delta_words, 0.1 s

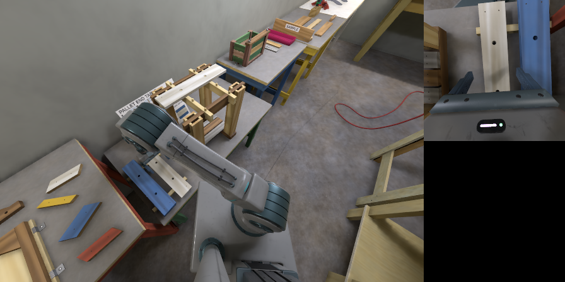R -286 725 304, 29 93 -24, -64 0 -77, 98. Base. Camera 819, 0 85 53, 100 0 0

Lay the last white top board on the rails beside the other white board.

R right 3 down 21 near 5 tipaway 0
